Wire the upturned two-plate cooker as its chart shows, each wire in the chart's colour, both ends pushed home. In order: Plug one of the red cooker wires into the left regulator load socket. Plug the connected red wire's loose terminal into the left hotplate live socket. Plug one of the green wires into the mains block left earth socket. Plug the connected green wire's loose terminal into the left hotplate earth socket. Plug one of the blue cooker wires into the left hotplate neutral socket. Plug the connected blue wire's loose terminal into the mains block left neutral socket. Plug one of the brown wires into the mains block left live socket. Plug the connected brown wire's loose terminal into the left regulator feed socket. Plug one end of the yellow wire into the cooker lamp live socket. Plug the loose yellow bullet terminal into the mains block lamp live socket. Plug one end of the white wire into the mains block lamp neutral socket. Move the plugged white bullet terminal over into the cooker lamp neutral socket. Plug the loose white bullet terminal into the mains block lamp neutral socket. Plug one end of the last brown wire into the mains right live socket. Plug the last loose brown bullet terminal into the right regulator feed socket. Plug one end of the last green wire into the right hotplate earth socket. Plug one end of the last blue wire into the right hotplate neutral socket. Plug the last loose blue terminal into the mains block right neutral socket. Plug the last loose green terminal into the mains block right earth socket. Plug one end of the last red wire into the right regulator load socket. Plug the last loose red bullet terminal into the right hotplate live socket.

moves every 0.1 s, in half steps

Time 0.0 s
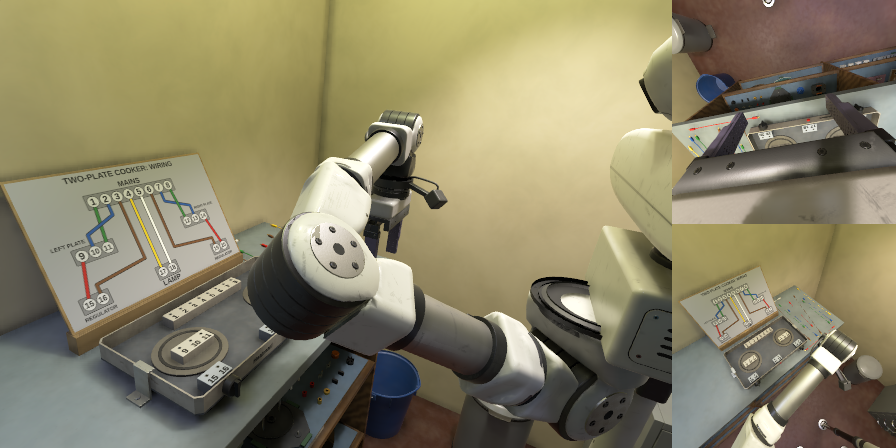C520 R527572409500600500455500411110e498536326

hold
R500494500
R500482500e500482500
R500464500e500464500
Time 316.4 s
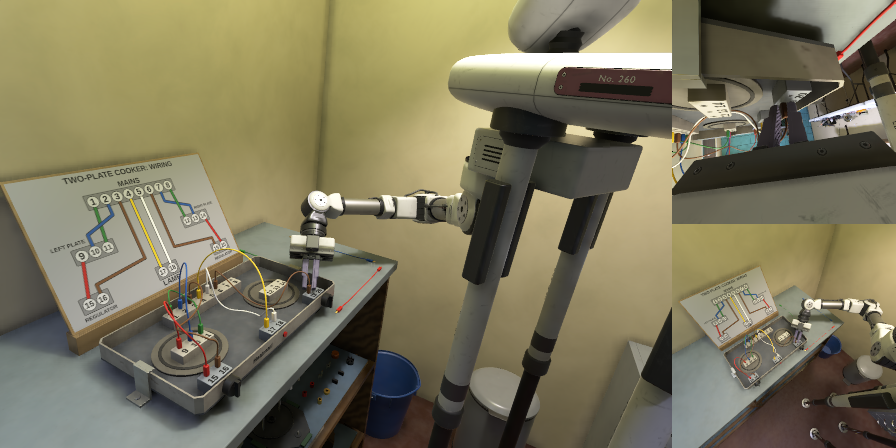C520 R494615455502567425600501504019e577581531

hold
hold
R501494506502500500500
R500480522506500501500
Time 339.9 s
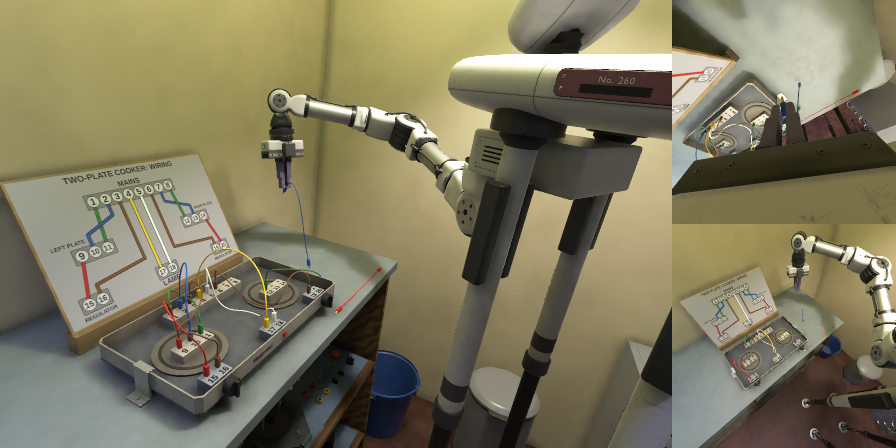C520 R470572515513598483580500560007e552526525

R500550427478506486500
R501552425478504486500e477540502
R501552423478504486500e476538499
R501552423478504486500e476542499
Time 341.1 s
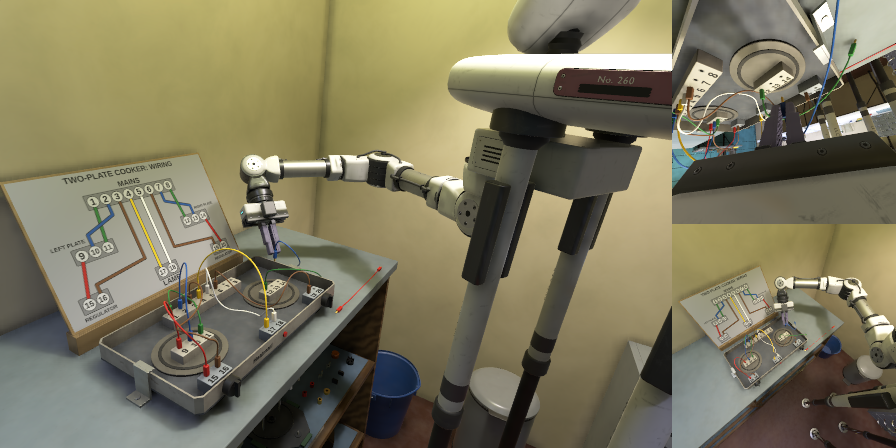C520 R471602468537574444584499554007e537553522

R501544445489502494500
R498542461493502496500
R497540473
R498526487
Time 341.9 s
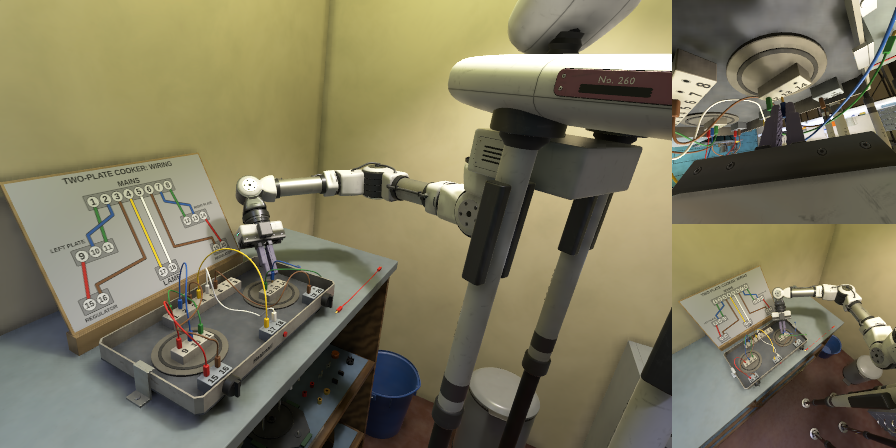C520 R471610461538571440584500553007e535561520

hold
hold
hold
hold
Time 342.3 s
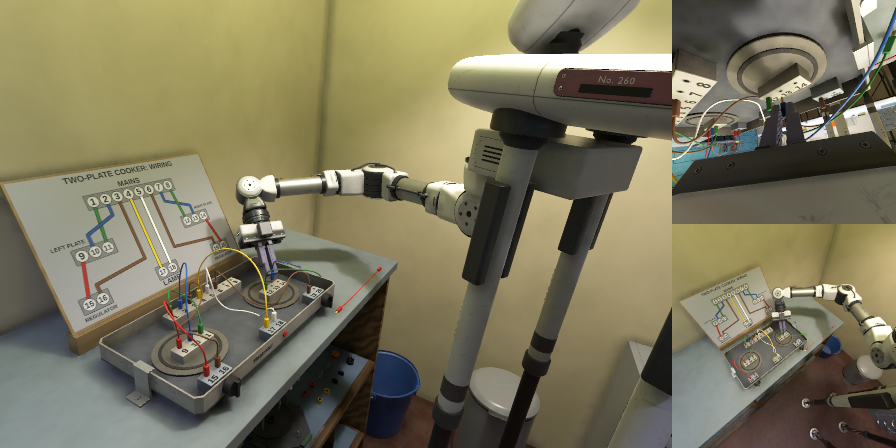C520 R471610461538571440584500554007e535561520

hold
hold
hold
hold
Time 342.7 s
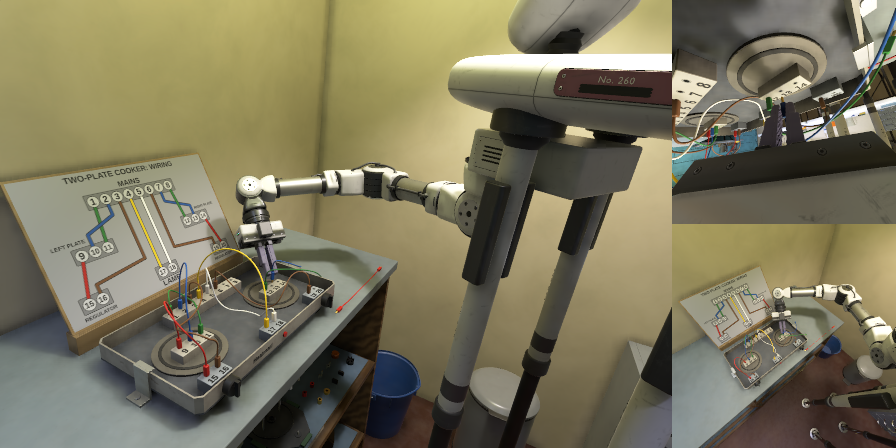C520 R471610461538571440584500554007e535561520

hold
hold
hold
hold
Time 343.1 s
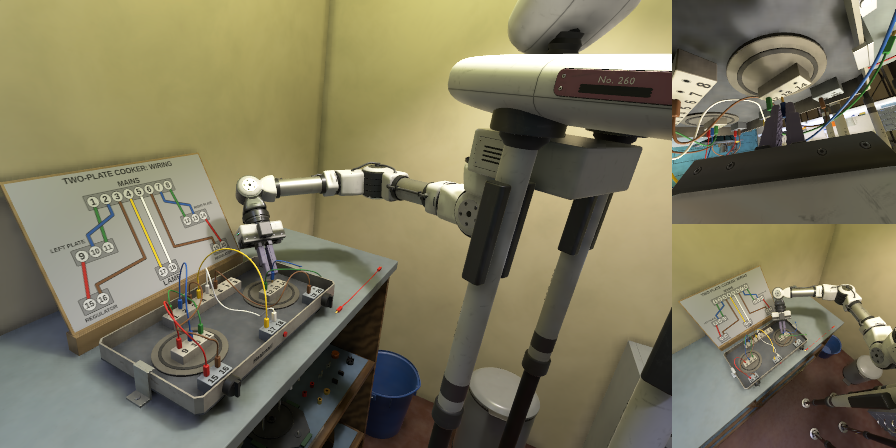C520 R471610461538571440584500554007e535561520

hold
hold
hold
hold
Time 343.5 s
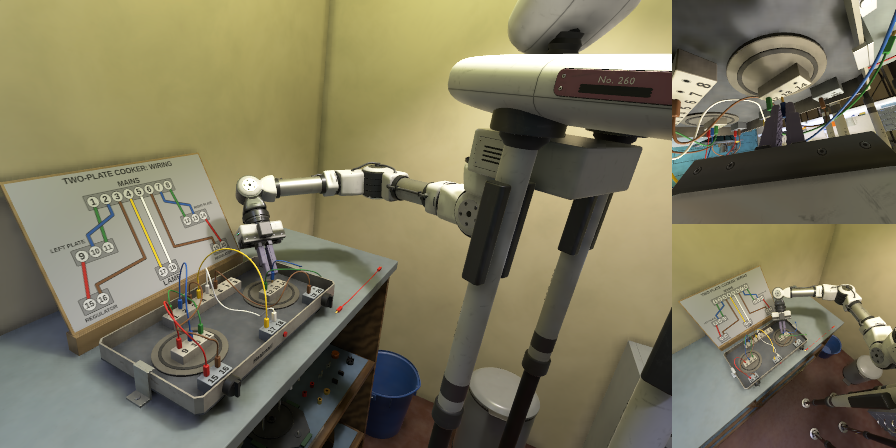C520 R471610461538571440584500554007e535561520

hold
hold
hold
hold
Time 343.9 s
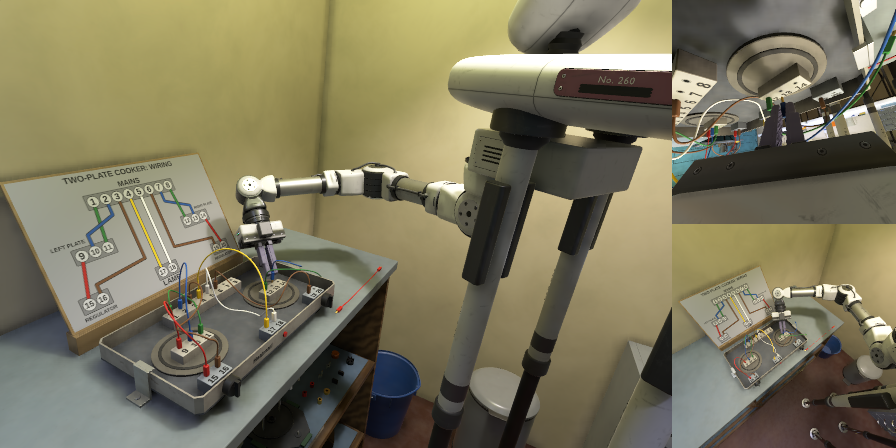C520 R471610461538571440584500554007e535561520

hold
hold
hold
hold
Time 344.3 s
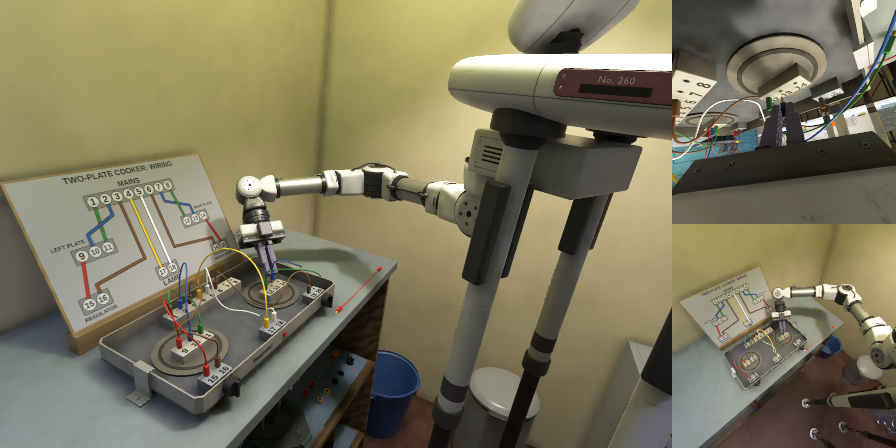C520 R471610461538571440584500554007e535561520

hold
hold
hold
hold
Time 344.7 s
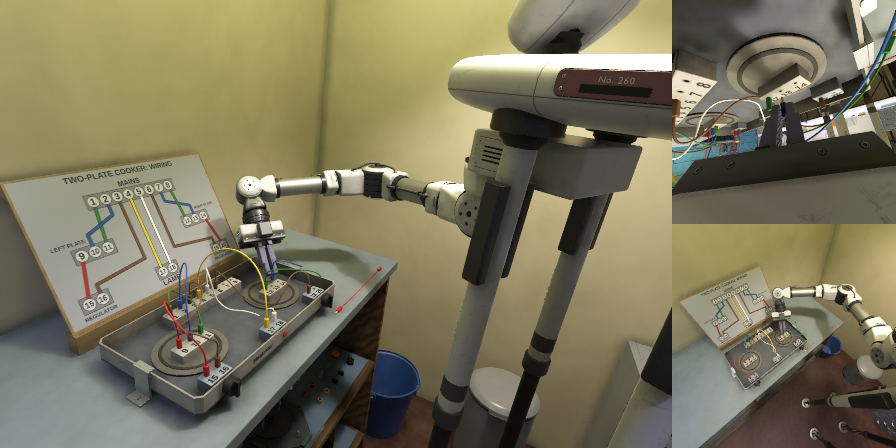C520 R471610461538571440584500554007e535561520

hold
hold
hold
hold
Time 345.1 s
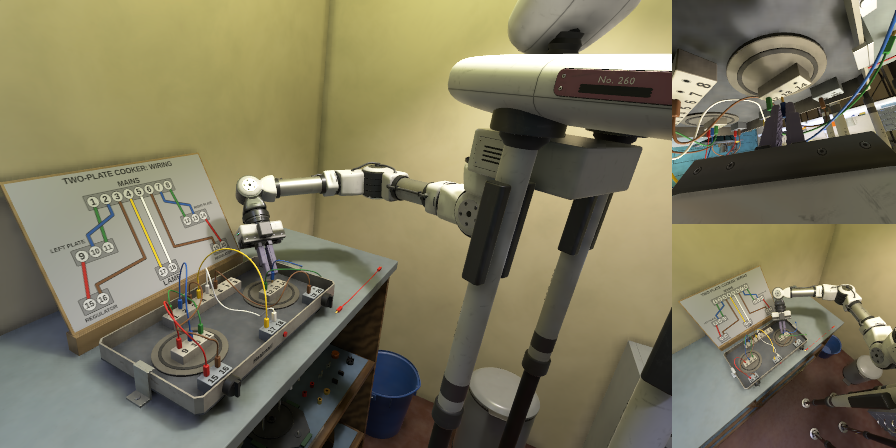C520 R471610461538571440584500554007e535561520

hold
hold
hold
R500502500
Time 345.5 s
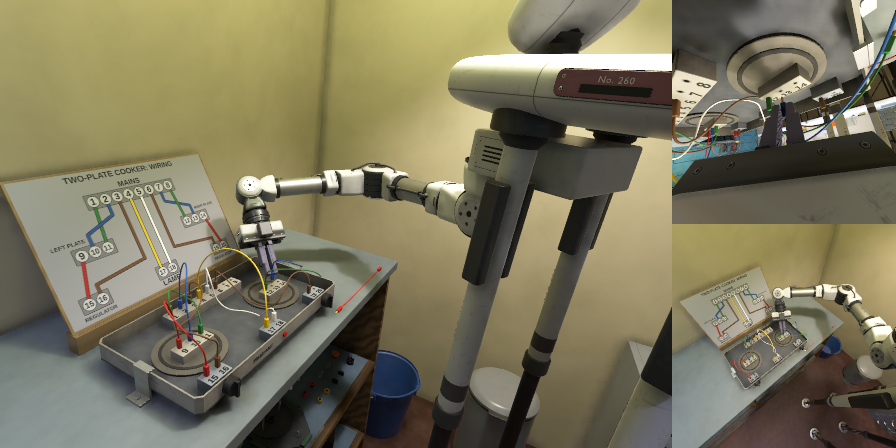C520 R471610461538571440584500554007e535561520

R498504500
R498508500
R500508500500498500500e494498497
R500508500e494498497
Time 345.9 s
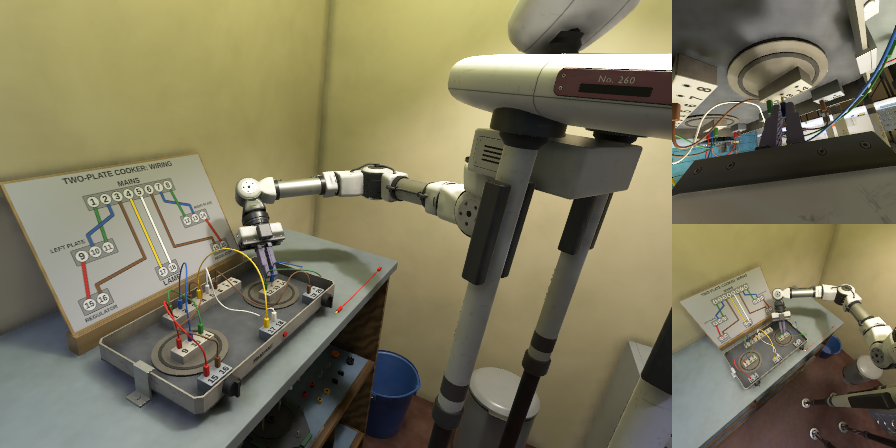C520 R471612461538571441584500554007e534562520

R500508500e500496500
R500512500e500502500
R500512500e502504500
R500514500
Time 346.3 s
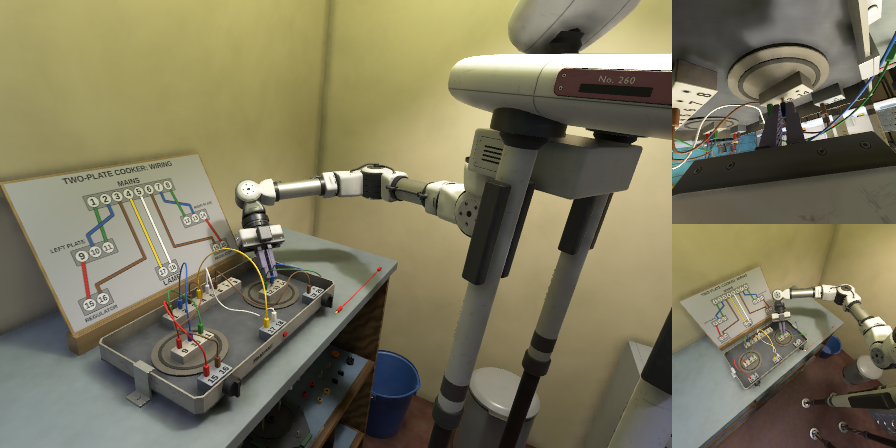C520 R470613461538571440584500554007e534562519

R500516500
R500518500
R500522500
R500522500
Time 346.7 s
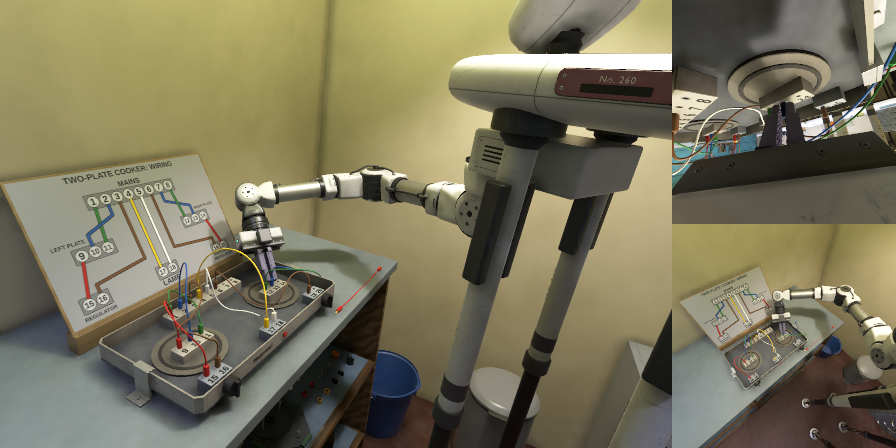C520 R470615461539570440584500554007e534563519

R500522500
R500528500
R498502502500500500500
R500502500502500500500
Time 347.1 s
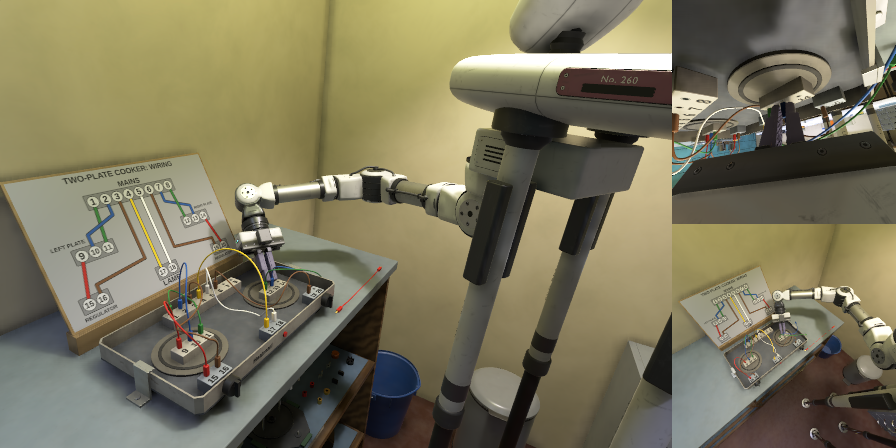C520 R470615461539569440584500555007e534564519

hold
hold
hold
hold
R500502500502502500500
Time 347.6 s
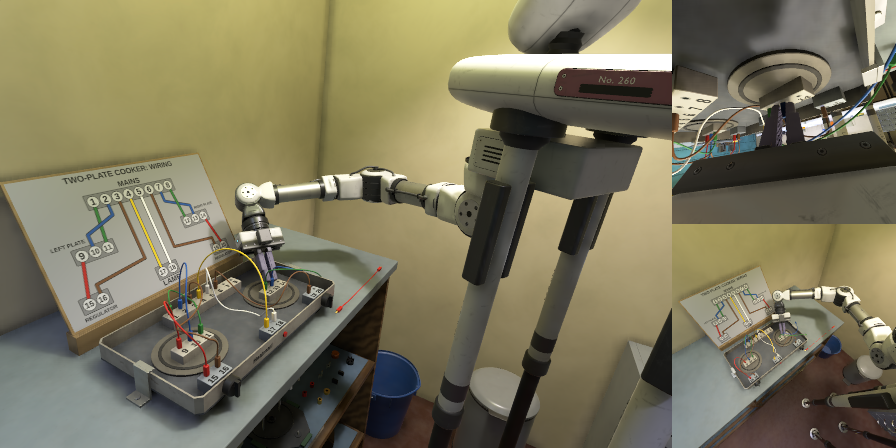C520 R470615461539570440584500555007e534564519

R500500500
R500498500
hold
hold
R500496500500500500510
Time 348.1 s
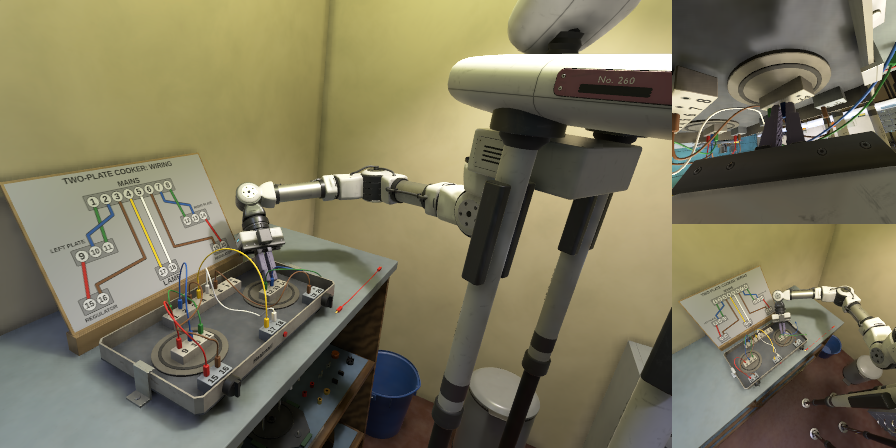C520 R470615461538571440584500554007e535564519

R500496500500500500509
hold
R500498500
R497492504502500498500
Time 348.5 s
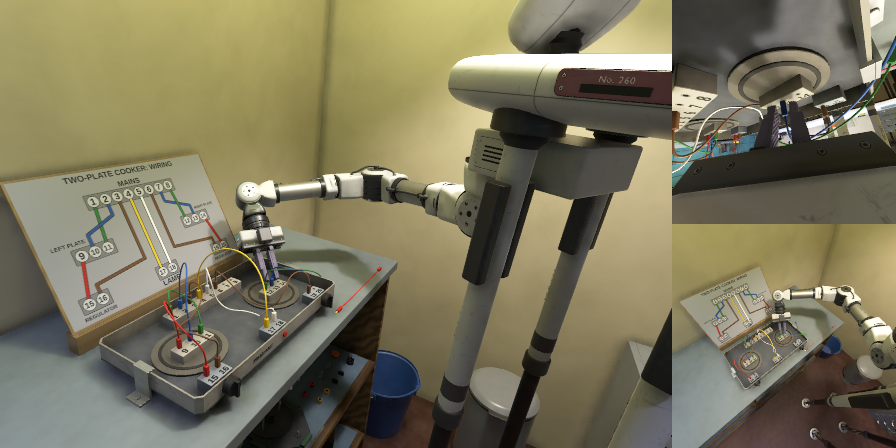C520 R470614461538571440584500554016e535563519

R491476513506500501500
R489464522515502505500e501454504
R496462530525504509500
R508468532537506511505
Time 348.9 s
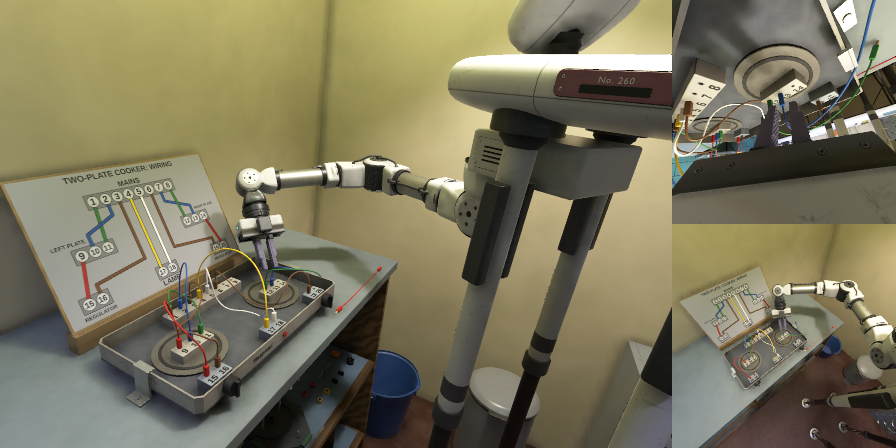C520 R469608465534579449585497552016e535556520

R518478532548508517500
R528488534557510521507e545410519
R536490536562512526500e545398511
R538490536564512529500e546392503
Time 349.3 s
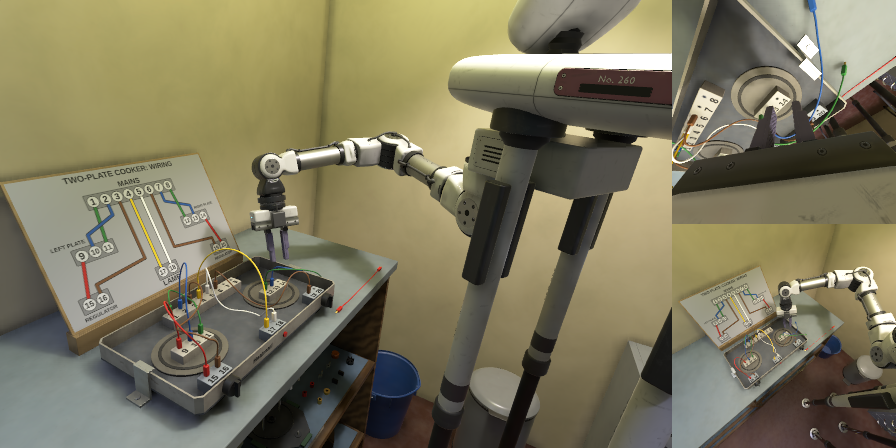C520 R475605472517597482590492543023e543539524

R538490536564512529500e538402493
R536490536562512528500e529438496
R532490533555512529500e522478502
R526492525546510527500e515504509
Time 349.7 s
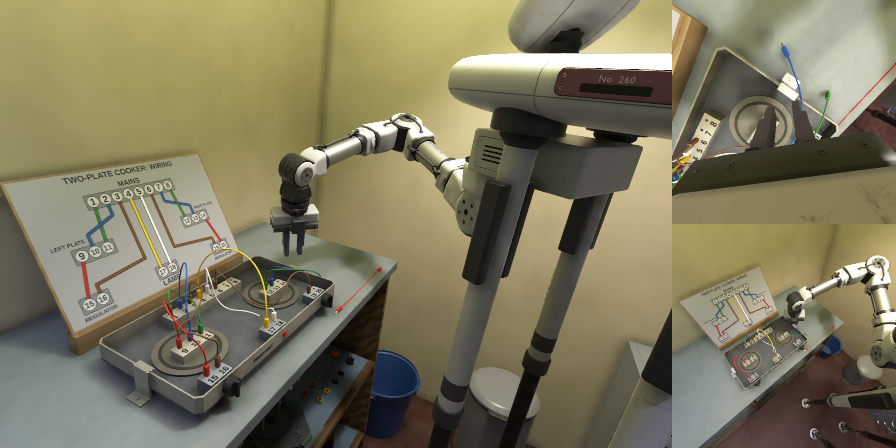C520 R482603479497597522594496533023e549526523

R520494520535508521500e508516510
R512496513522506512500e501518506
R505498507511502504500e496512501
R500498502504500501500
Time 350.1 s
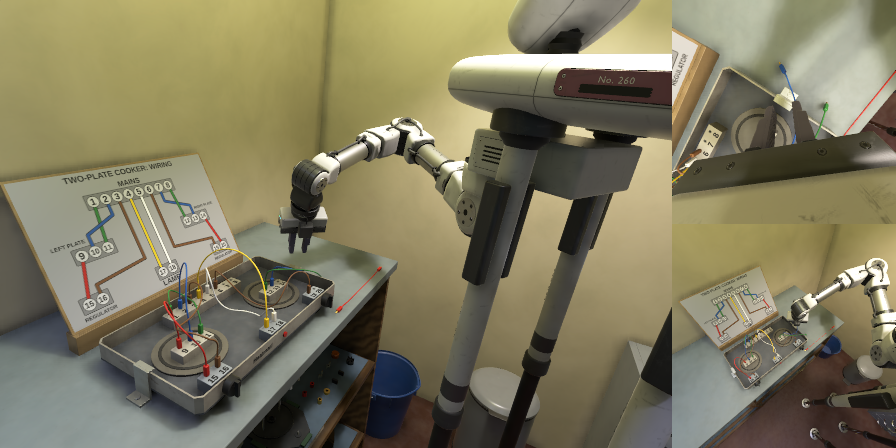C520 R484602481490593535595499530023e550529525

hold
hold
R499510516498492500500
R495522534496484497500
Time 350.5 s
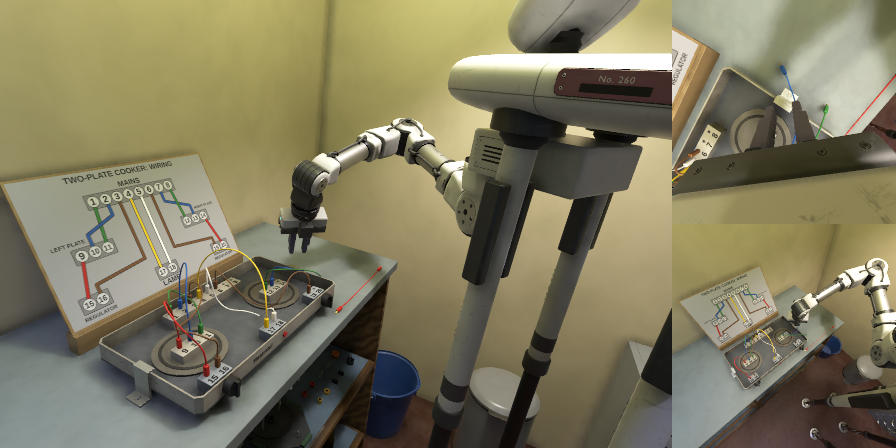C520 R484603483489593535594499533023e551529525

R494534554494474497500
R492542562494468497500
R492546560496470499500e549526522
R491548547496478499500e535524517
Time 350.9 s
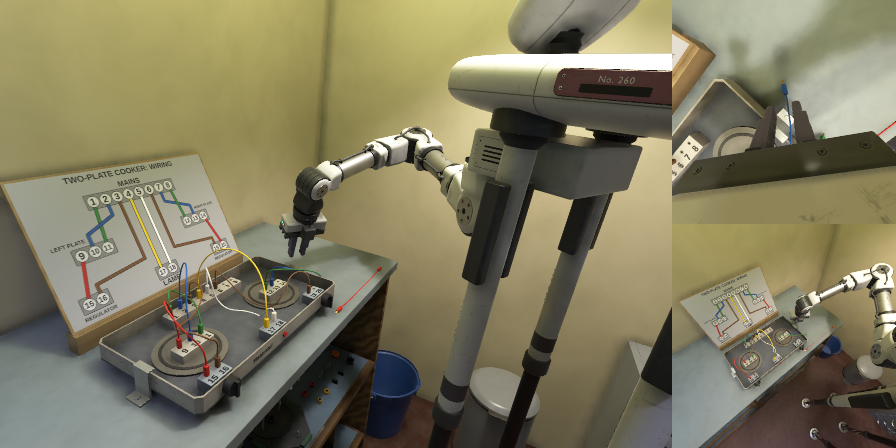C520 R482612494485595529586498551023e560535530

R494548529498486500500
R495546513
R497530504
hold
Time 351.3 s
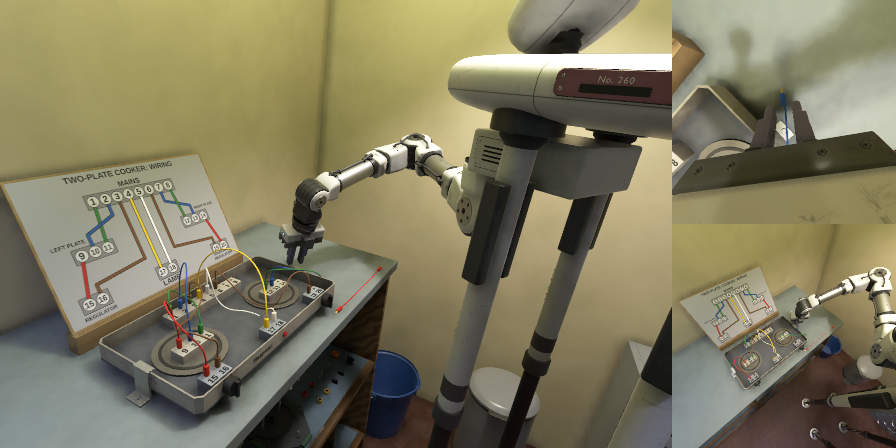C520 R481619497484595527584499554023e561539531

R500500500
hold
hold
R499510504502500502500
R497522506
